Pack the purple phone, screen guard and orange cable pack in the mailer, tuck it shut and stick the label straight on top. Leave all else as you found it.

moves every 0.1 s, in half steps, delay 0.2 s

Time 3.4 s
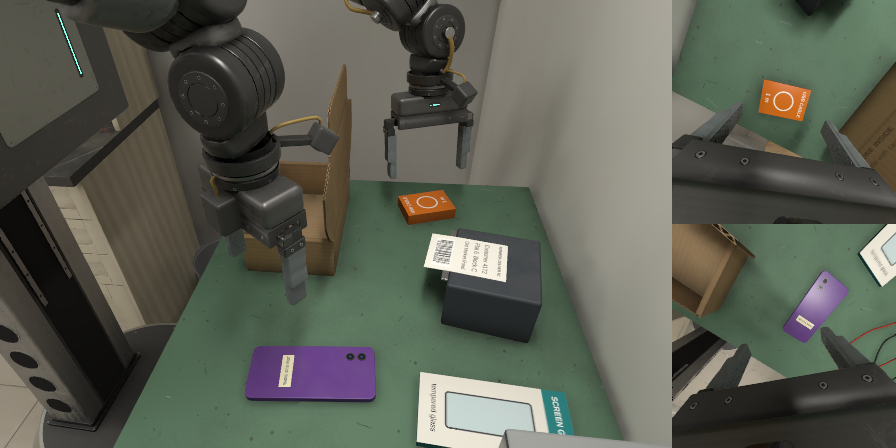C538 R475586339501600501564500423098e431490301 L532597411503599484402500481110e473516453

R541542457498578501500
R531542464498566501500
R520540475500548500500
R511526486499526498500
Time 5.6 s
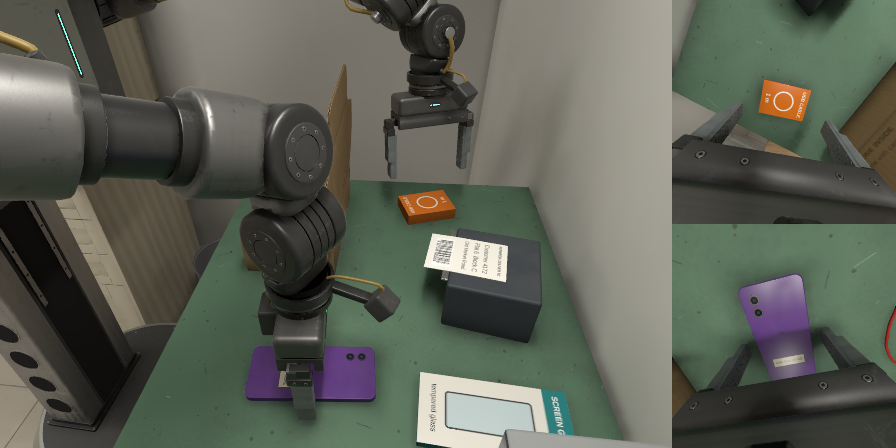C538 R485615328500600500496500400098e440517297 L532597411503599484402500481110e473516453

hold
hold
hold
hold
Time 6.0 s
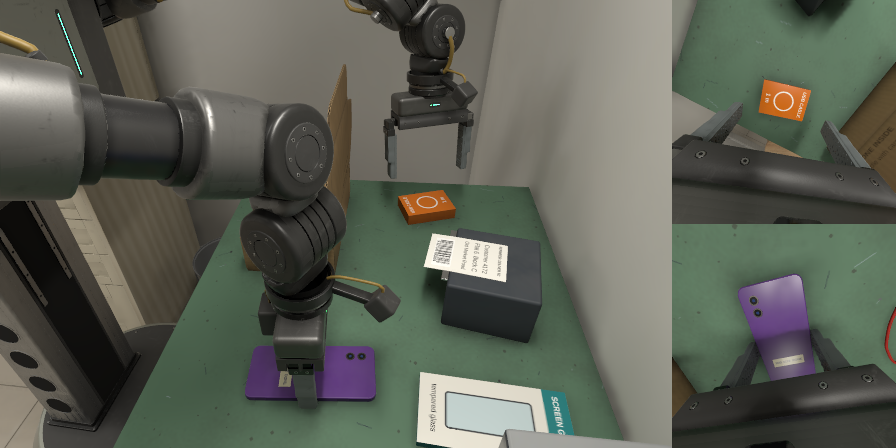C538 R485615328500600500496500400071e440517297 L532597411503599484402500481110e473516453

R497468503e495472504
R489438505500496500500
R461418522500480500500
R430420539498466501500
R411430559499450502500
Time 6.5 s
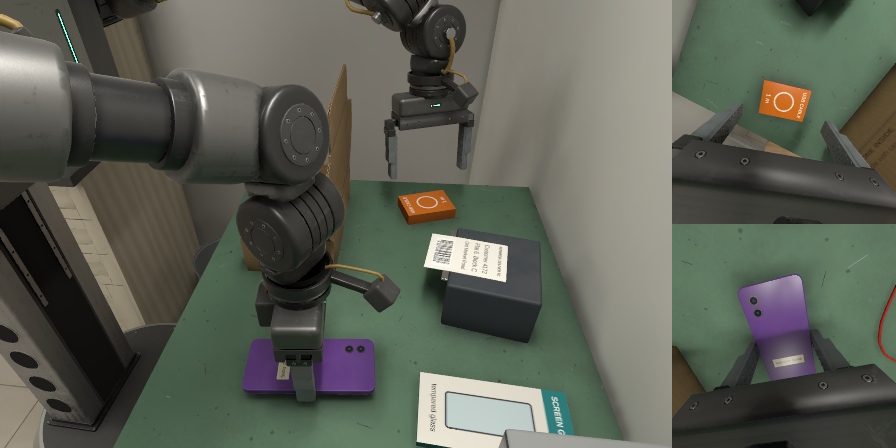C538 R485609328500600500497500400071e439512297 L532597411503599484402500481110e473516453

R408444577499440502500
R423460600499432504500e507452546
R447470618499428502500
R480480631499424502500
